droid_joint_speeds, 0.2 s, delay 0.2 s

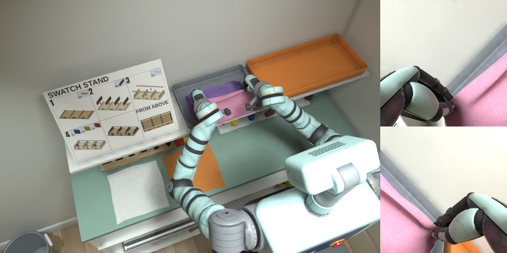R joints 51 13 -25 109 41 -121 80, 542 -66 435, 37 -1 -93, 93 0 37, 0, tips 13 32 105, 18 41 105, 4 40 106. L joints 46 22 -18 113 47 -117 74, 548 138 434, 37 1 -93, -93 0 -37, 0, tips 13 -34 103, 17 -45 104, 3 -46 104. Torso joints 394. Base. Camera -154 376 1449, 51 -15 -85, -34 -94 -4

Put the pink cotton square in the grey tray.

[0.13, 0.03, 0.02, -0.33, 0.01, 0.22, -0.12, 1.00, 0.000, 0.000, 0.000, 0.000, 0.000, 0.000, 0.000, 0.000, 0.000, 0.16, -0.01, 0.02, -0.39, 0.05, 0.16, -0.13, 1.00, 0.000, 0.000, 0.000, 0.000, 0.000, 0.000, 0.000, 0.000, 0.000, 0.000, 0.000, 0.000, 0.00]
